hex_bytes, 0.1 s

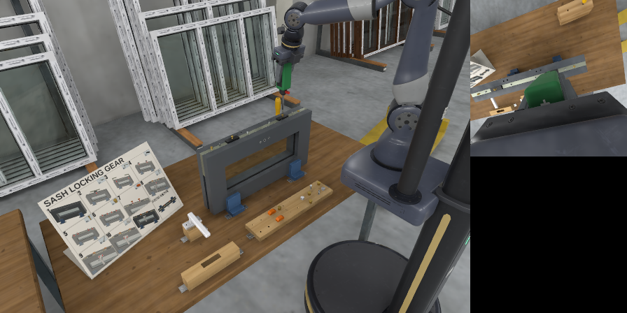R 154 426 1112, -15 97 21, 81 -1 59, 42. Base. Camera 1629, -3 57 82, 100 6 0

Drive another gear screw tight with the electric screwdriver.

800800800800800800B60800800800
